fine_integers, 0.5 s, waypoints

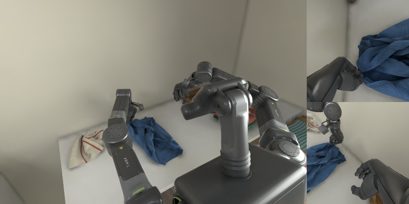R 589 -185 193, 5 2 -100, 97 24 6, 28, tips 15 25 124, 21 69 125, 4 68 125, -12 69 122, -27 71 109. L 755 69 43, 4 34 -94, -60 76 25, 0, tips 16 -40 125, 22 -52 126, 4 -49 125, -13 -47 122, -27 -49 109. Base. Camera -71 296 675, 77 -37 -51, -46 -89 -5
58903,-18506,19326,19190,24492,742,2818,1517,2534,12433,2105,6862,12534,400,6842,12545,-1247,6886,12179,-2748,7061,10884,75516,6934,4340,-9285,28029,4776,0,1585,-4033,12463,2229,-5202,12620,416,-4947,12523,-1290,-4673,12193,-2736,-4912,10933,0,0,0

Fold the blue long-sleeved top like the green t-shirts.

58923,-18458,19286,19185,24490,735,2828,1511,2523,12459,2101,6940,12536,419,6911,12566,-1254,6870,12184,-2761,6988,10904,75644,4603,3559,-9748,26528,7109,0,2019,-7763,10451,1835,-2918,11496,488,-3859,11928,-1290,-4667,12193,-2797,-4849,10920,-24,5,-1
